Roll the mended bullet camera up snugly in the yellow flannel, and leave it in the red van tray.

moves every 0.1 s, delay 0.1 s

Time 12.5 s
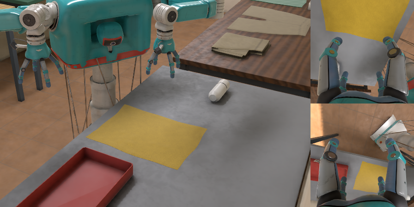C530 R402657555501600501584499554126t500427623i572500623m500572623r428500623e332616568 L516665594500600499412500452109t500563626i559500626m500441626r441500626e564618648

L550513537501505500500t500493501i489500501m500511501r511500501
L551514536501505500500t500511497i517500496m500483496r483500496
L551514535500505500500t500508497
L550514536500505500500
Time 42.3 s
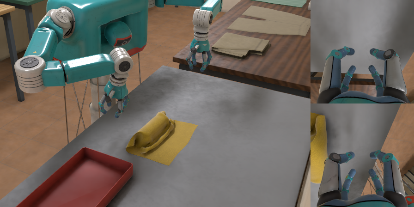C530 R471690555482597513446479581052t500467623i532500623m500532623r468500623e418641520 L552680640500600501410500457052t500532623i533500623m500467623r468500623e566625713

B512509549
B510512533
R498499500 B506514520
B502515505
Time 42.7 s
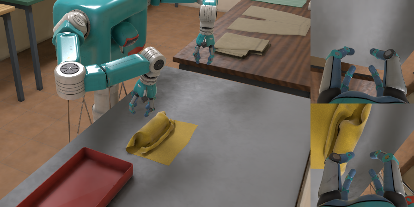C530 R492690557480597510433479571052t500467623i532500623m500532623r467500623e441641514 L558680654500600501418500443052t500532623i533500623m500467623r468500623e562625726

R496498500500501500500 L498498499
hold
R500499500
hold
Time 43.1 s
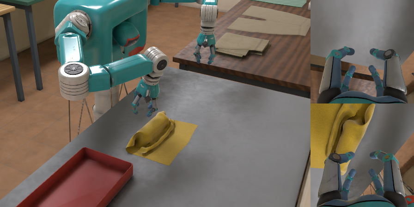C530 R492690557480597511434479572052t500467623i532500623m500532623r467500623e440641514 L558680653500600501418500443052t500532623i533500623m500467623r468500623e562625725

hold
R500505501500501500500 B500500500
R501511501500502500500
R501514502500502500500
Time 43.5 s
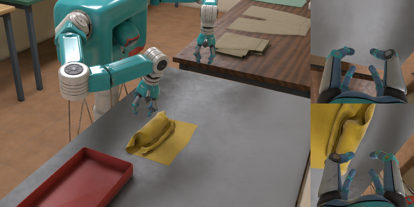C530 R492692557480597511434478572052t500467623i532500623m500532623r467500623e440642515 L558680653500600501418500443052t500532623i533500623m500467623r468500623e562625725

R501514501500502500500
R501513501500503499500
R501512501
R500507501500501500500
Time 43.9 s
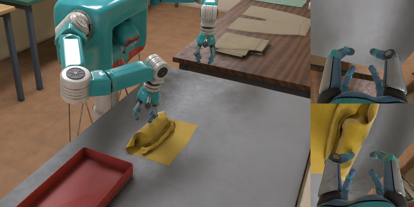C530 R493698558481597512437479575052t500467623i532500623m500532623r467500623e440645515 L558680653500600501418500443052t500532623i533500623m500467623r468500623e562625725

hold
hold
Rt500497501
hold
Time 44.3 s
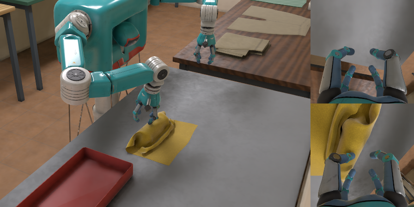C530 R493699558481598511437479575050t500469622i532500623m500532623r467500623e440645515 L558680653500600501418500443052t500532623i533500623m500467623r468500623e562625725

R504501498t500496501
R512501493
R518503490
R520505488t500494502
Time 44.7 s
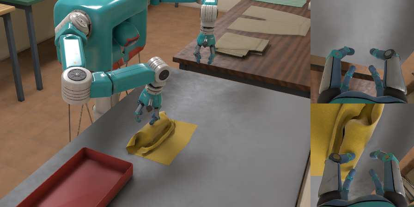C530 R497699556481598511437479575050t500470622i532500623m500532623r467500623e443646516 L558680653500600501418500443052t500532623i533500623m500467623r468500623e562625725

R520505488
R519504487
R520505487t500502499
R520506487r496500502
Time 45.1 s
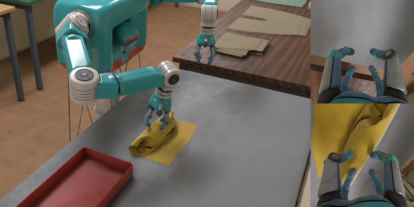C530 R506700550482598512437479575055t500464624i532500623m500532623r470500622e449646518 L558680653500600501418500443052t500532623i533500623m500467623r468500623e562625725

R519505488
R520505488t500501500
R521506488r500500499
R520506488i502500502r501500499
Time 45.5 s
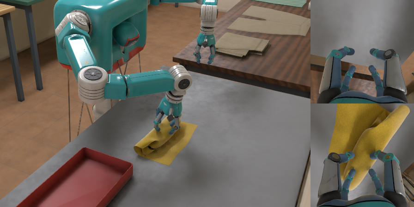C530 R515701544480597511438479575052t500467623i531500622m500532623r466500624e456647521 L558680653500600501418500443052t500532623i533500623m500467623r468500623e562625725

R518504488
R517503490m500495500
R513499492i499500500
R507494495m500496501
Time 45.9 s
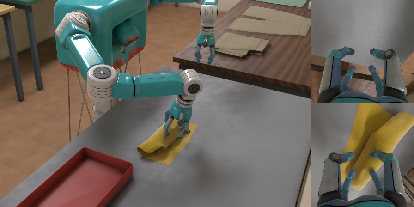C530 R523702540480597512438478575053t500467623i534500624m500533622r467500623e462646524 L558680653500600501418500443052t500532623i533500623m500467623r468500623e562625725

R502485498m500498501
R498476502m500500501
R488478507m500501500
R474487515
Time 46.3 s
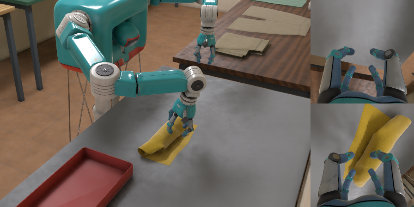C530 R523695540481598512437479575051t500467623i533500623m500532624r467500623e460643522 L558680653500600501418500443052t500532623i533500623m500467623r468500623e562625725

R465495519
R466497519
R476497514
R489498507
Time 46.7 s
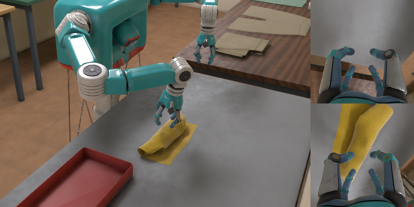C530 R510694547481598511437479575052t500467623i533500623m500532623r467500623e451643518 L558680653500600501418500443052t500532623i533500623m500467623r468500623e562625725

hold
hold
R489502505500498500500
R480506510500497500500
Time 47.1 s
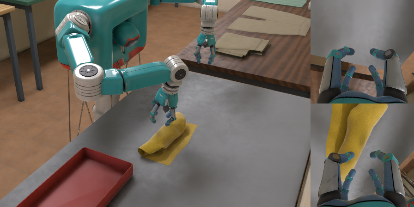C530 R508693548481597512437479575052t500467623i533500623m500532623r467500623e449643517 L558680653500600501418500443052t500532623i533500623m500467623r468500623e562625725

R484511508
R493513504501499501500
R498509501
R500503500500500500500
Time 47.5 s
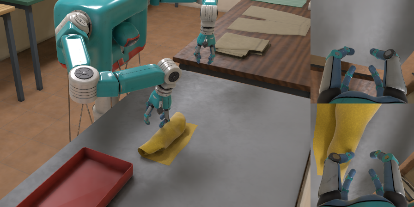C530 R503699551480597512435478573052t500467623i533500623m500532623r467500623e447645517 L558680653500600501418500443052t500532623i533500623m500467623r468500623e562625725

hold
hold
hold
hold
hold
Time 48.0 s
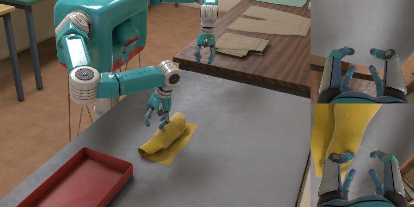C530 R503699551480597511435478573051t500468623i533500623m500532623r467500623e447645517 L558680653500600501418500443052t500532623i533500623m500467623r468500623e562625725

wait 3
R505500497t500499500
R514503493
R520504490
R522505488
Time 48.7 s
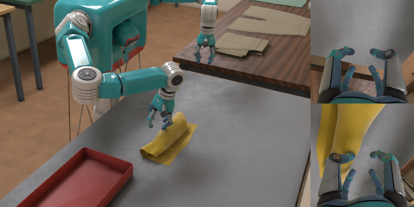C530 R508700549480597511435478573048t500472622i533500623m500532623r467500623e450646518 L558680653500600501418500443052t500532623i533500623m500467623r468500623e562625725

R521506488t500494502
R521506488t500491503
R522506488t500489504
R522507488t500486504
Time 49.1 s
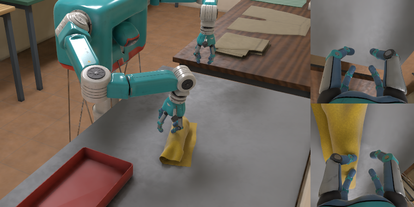C530 R518701543481597511435479573044t500475620i533500623m500532623r468500623e457646521 L558680653500600501418500443052t500532623i533500623m500467623r468500623e562625725

R522508487t500484505r499500501
R522508487t500482505r499500501
R521508487t500480505
R521509487t500479505
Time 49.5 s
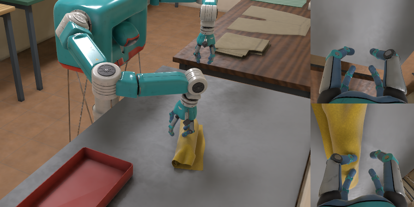C530 R528701538481598511435479573044t500475621i533500623m500532623r468500623e465645525 L558680654500600500418500443052t500532623i533500623m500467623r468500623e562625725

R519507488t500477505r498500501
R515505490t500476505
R510499493t500475504
R506492495t500477503
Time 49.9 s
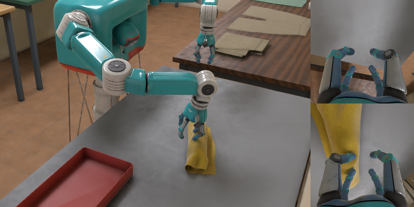C530 R535699534481598511435479573053t500466624i533500623m500532623r467500624e472643529 L558680653500600501418500443052t500532623i533500623m500467623r468500623e562625725

R498487499t500481502r500500499
R488482506t500492500
R478485511t500509500
R471493515t500517498
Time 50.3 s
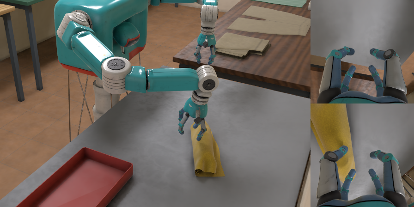C530 R531694536480597511435479573069t500451625i533500623m500532623r467500623e468641526 L558680653500600501418500443052t500532623i533500623m500467623r468500623e562625725

R476498512t500516498
R489498506t500510498
hold
hold
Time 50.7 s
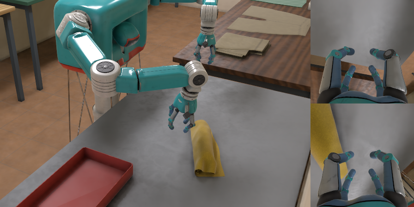C530 R525694539480597511435478573053t500467623i533500623m500532623r467500623e463642523 L558680653500600501418500443052t500532623i533500623m500467623r468500623e562625725

hold
R498499499 B500500501
R498499498 L499499502 B499500504
R498499498500501500500 L499499504500499500500 B499500507
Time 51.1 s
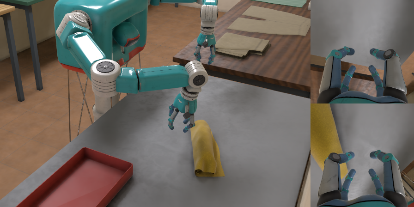C530 R525694539480597511435478573052t500467623i533500623m500532623r467500623e463642523 L558680654500600501418500443052t500532623i533500623m500467623r468500623e561625726

R497498498 L499498506 B498500511
R497498497500501500500 L499498507500498500500 B498500515
R496498496500501500500 L499498507 B497501517
R495499494500502500500 L500499505500499500500 B497502517
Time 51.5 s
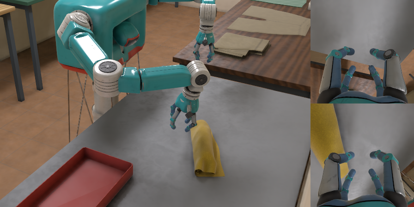C530 R527694540480597511434478572052t500467623i533500623m500532623r467500623e466642523 L557680660500600501422500438052t500532623i533500623m500467623r468500623e557625732

R492499493500503500500 L499499504 B497502518
R491499493500503500500 L499499503 B497503517
R491498493500502500500 B497504516
R491498493500502499500 L500498501 B498504515
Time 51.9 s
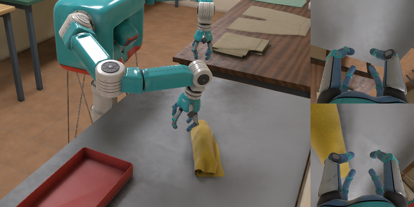C530 R527694541479597511433478571052t500467623i533500623m500532623r467500623e467641522 L555680666499600501425500434052t500532623i533500623m500467623r468500623e552625738

R491499493500503500500 B498505513
R492499495 L500499499 B499506508
R492498496500502500500 L500499496500501500500
R493499497 L501499495500502500500
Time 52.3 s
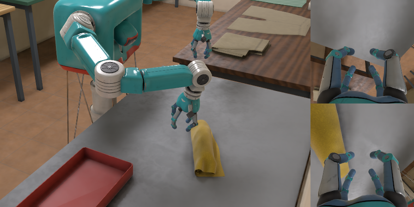C530 R526694540480597511434478572052t500467623i533500623m500532623r467500623e466641520 L555680668499600501426500433052t500532623i533500623m500467623r468500623e550625740

R494499497500501500500 L500498496
R496499498500501500500 L499498497500501500500
R498498499 L500499498
R498498499
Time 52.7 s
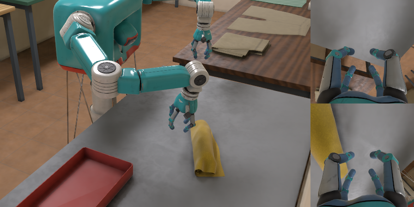C530 R525694539480597512435478573052t500467623i533500623m500532623r467500623e464641519 L555680667499600501425500434052t500532623i533500623m500467623r468500623e550625739

hold
hold
hold
B500500500
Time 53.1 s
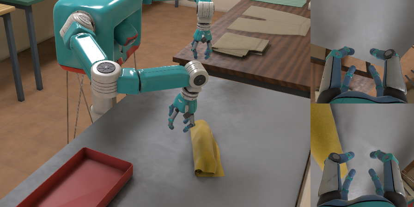C530 R524694539480597512435478573052t500467623i533500623m500532623r467500623e464641519 L555680667499600501425500434052t500532623i533500623m500467623r468500623e550625739

hold
hold
hold
hold
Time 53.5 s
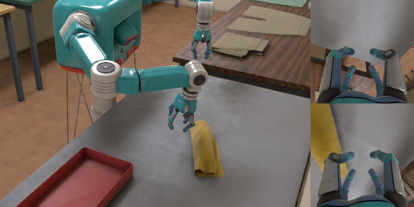C530 R524694539480597511435478573052t500467623i533500623m500532623r467500623e464641519 L555680667499600501425500434052t500532623i533500623m500467623r468500623e550625739

hold
hold
hold
hold
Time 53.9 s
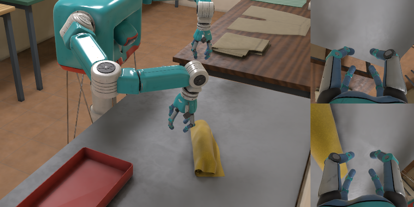C530 R524694539480597511435478573052t500467623i533500623m500532623r467500623e464641519 L555680667499600501425500434052t500532623i533500623m500467623r468500623e550625739

hold
hold
hold
hold
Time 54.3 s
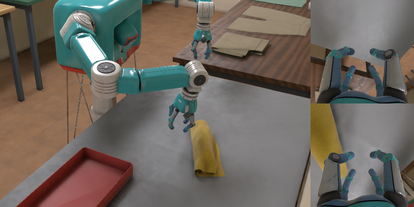C530 R524694539480597511435478573052t500467623i533500623m500532623r467500623e464641519 L555680667499600501425500434052t500532623i533500623m500467623r468500623e550625739

hold
hold
hold
R501499500 B498500500
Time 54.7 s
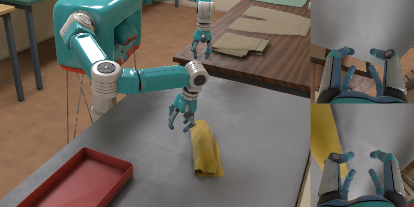C530 R524694539480597511435478573052t500467623i533500623m500532623r467500623e464641519 L555680667499600501425500434052t500532623i533500623m500467623r468500623e550625739

R504499499 B495500500
R506498498 B493500500
R508498498 B491500500
R510498497 B489500500
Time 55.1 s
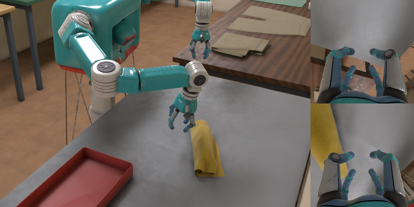C530 R525694539480597512435478573052t500467623i533500623m500532623r467500623e464641521 L552680668499600501425500434052t500532623i533500623m500467623r468500623e548625740

R511498496 B487500500
R512498496 B486500500
R512499496 B486500501
R514499497 B485500501
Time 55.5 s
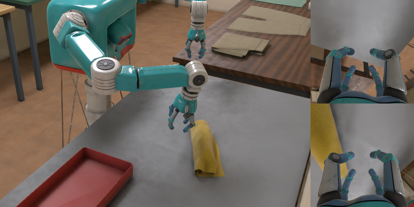C530 R524694539480597512435478573052t500467623i533500623m500532623r467500623e463641526 L547680669499600501425500434052t500532623i533500623m500467623r468500623e542625741

R515499496 L500499501 B484500501
R513498497 B485500501
R512498497 B487500501
R511499497 B488500501
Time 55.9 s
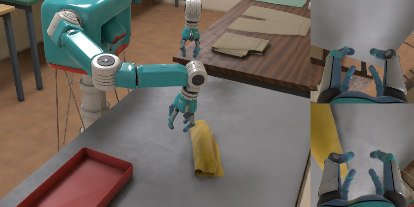C530 R525694539480597512435478573052t500467623i533500623m500532623r467500623e463640532 L541680672499600501425500434052t500532623i533500623m500467623r468500623e536625744

R509499497 B490500501
R506498498 B492500501
R504499499 B494500501
R502499499
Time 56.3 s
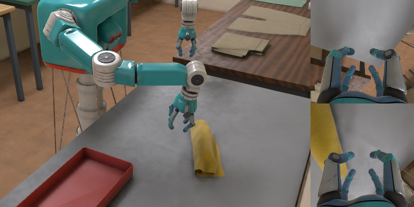C530 R524694539480597511435478573052t500467623i533500623m500532623r467500623e462639536 L538680673499600501425500434052t500532623i533500623m500467623r468500623e533625745

B499500502
R498498499 B500500502
R495498498 L498498501 B500500503
R495498497500501500500 L498498502 B500500504
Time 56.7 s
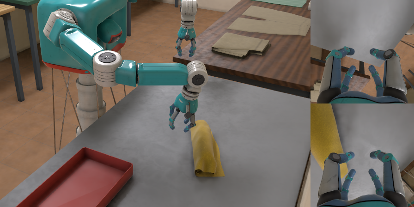C530 R525694539480597511435478572052t500467623i533500623m500532623r467500623e463639535 L537680674499600501425500434052t500532623i533500623m500467623r468500623e532625746

R495498497 L499498503500499500500 B500500506
R495499497500501500500 L499499504 B500500509
R494499497500501500500 L498499504500499500500 B500501511
R493498496500502500500 L498499504 B500501512
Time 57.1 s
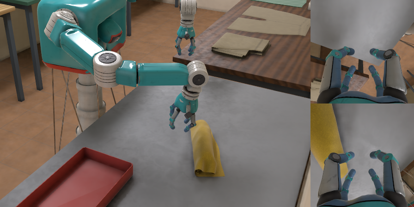C530 R526694540480597511434478572052t500467623i533500623m500532623r467500623e464639534 L537680677499600501428500431052t500532623i533500623m500467623r468500623e529625749

R491498494500502500500 L499499504500499500500 B500502513
R489499493500502500500 L499498504 B500502515
R489499492500503500500 L499498504500499500500 B500503517
R488498491500503500500 L499499505 B500504518
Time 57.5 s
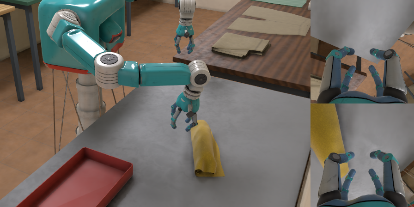C530 R527694541480597511433478571052t500467623i533500623m500532623r467500623e465639532 L536680683499600501432500427052t500532623i533500623m500467623r468500623e525624755

R486498490500503500500 L499499504 B500504519
R484498489500503500500 L499499504 B500505520
R484499488500504500500 L499498504500499500500 B500506521
R483499488500504500500 L499499504 B501507522
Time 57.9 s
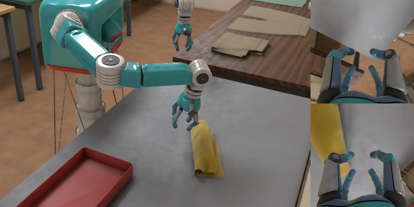C530 R528694541480597511433478571052t500467623i533500623m500532623r467500623e466639529 L534680691499600501437500423052t500532623i533500623m500467623r468500623e518624761

R483499488500504500500 L499499504 B501508523
R483498487500504500500 L499499504 B501509523
R480498485500504500500 L498498503 B501510525
R480498486500504500500 L498498503 B501511525
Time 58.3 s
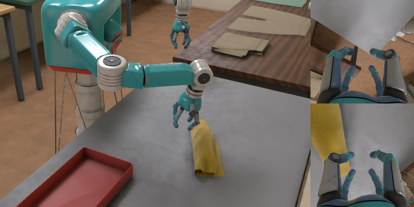C530 R528694542480597510432478570052t500467623i533500623m500532623r467500623e467638525 L531680699499600500442500418052t500532623i533500623m500467623r468500623e510624768

R480499485500505500500 L499498503 B502512525
R480499485500505500500 L499498504500499500500 B503512527
R481498485500505500500 L499499504 B503513525
R479499484500505500500 B503514525
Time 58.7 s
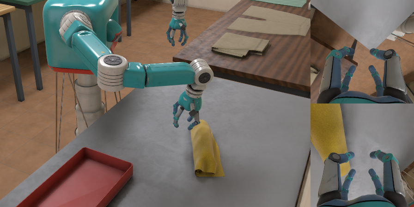C530 R529694543479597510432478570052t500467623i533500623m500532623r467500623e469636522 L528680707499600500449499414052t500532623i533500623m500467623r468500623e501624774

R477499483500505500500 L499498501 B503515525
R478498484501505500500 L500498502 B503516524
R479498484500505500500 B503517524
R479499484500504500500 L500499501 B503518523
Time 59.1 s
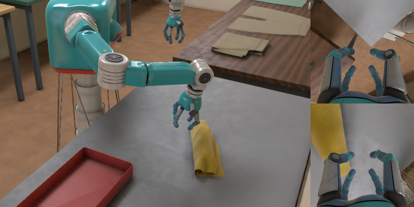C530 R529694543479597511432478570052t500467623i533500623m500532623r467500623e470633519 L525680715499600500456500410052t500532623i533500623m500467623r468500623e492624779

R479498484500504500500 L499499501500501499500 B503519521
R479498485500505500500 L499499500 B503520520
R479499485500505500500 L499498500 B503521520
R481499486500504500500 L500498501 B502522519
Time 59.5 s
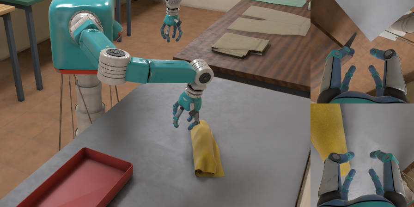C530 R528694542480597511433478571052t500467623i533500623m500532623r467500623e470627517 L521680721499600500461500408052t500532623i533500623m500467623r468500623e484624783

R482498487500504500500 B502522518
R483498488501504500500 B502523520
R485499490500503500500 L499499501 B502524517
R485499489500503500500 L501499500500501500500 B502524514
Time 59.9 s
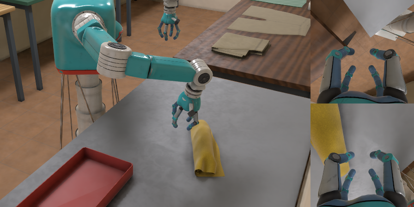C530 R528694542480597511433478571052t500467623i533500623m500532623r467500623e471622516 L519680725499600500466500406052t500532623i533500623m500467623r468500623e478624785

R485498489500503500500 B502525513
R486498490500503500500 L500499499500501500500 B502526511
R487499491500503500500 L501499499 B502526511
R489499492500503500500 L501499499 B502527508
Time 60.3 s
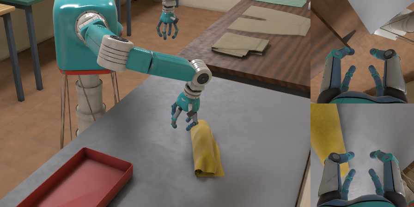C530 R527694541480597511434478571052t500467623i533500623m500532623r467500623e472616516 L517681728499600500468500405052t500532623i533500623m500467623r468500623e474624787

R490499493500502500500 L500498498500501500500 B501527506
R491498494 L501498498 B501528505
R493498495500501500500 L501498498500501500500
R496499498 B501528502
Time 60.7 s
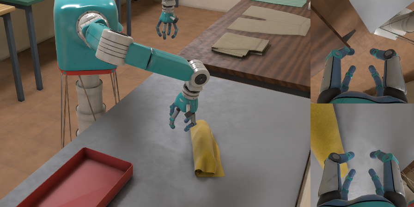C530 R525693540480597511434478572052t500467623i533500623m500532623r467500623e471613517 L517680729499600500469500405052t500532623i533500623m500467623r468500623e473624786

R496499498500501500500 L501499498
R496499498 L500498498500501500500
R497499499 L500499499
hold
